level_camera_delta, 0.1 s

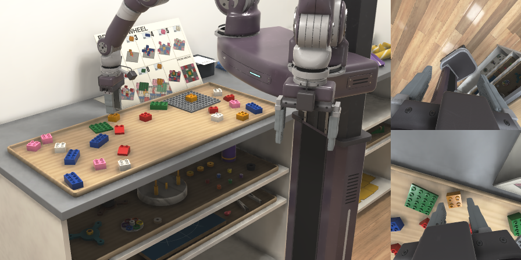R -293 688 1769, 0 100 0, 32 0 95, 44. L 219 462 998, 0 100 -1, -94 0 35, 94. Base. Camera 742, 0 40 92, 100 1 0

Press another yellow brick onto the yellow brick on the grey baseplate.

R500500500500500500500 L500500500500500500500 B500500500
